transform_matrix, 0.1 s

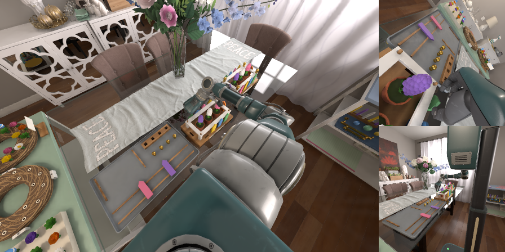R 400 -374 119, 23 -1 -97, 7 100 1, 23, tips 14 21 125, 15 73 126, 7 44 70, -10 40 61, -21 40 55. Base. Head -46 60. Camera 99 -54 754, 34 -35 -87, -72 -69 0
matrix: -0.970 0.071 0.232 0.400 0.071 0.997 -0.008 -0.374 -0.232 0.008 -0.973 0.119; gripper: 0.023; thumb: 0.014 0.021 0.125; index: 0.015 0.073 0.126; middle: 0.007 0.044 0.070; ring: -0.010 0.040 0.061; little: -0.021 0.040 0.055
base: 0.000 0.000 0.000
head: -0.803 1.051

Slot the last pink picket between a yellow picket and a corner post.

matrix: -0.970 0.070 0.232 0.376 0.071 0.997 -0.007 -0.338 -0.232 0.010 -0.973 0.123; thumb: 0.015 0.021 0.125; middle: 0.007 0.044 0.073; ring: -0.010 0.039 0.064; little: -0.021 0.040 0.056
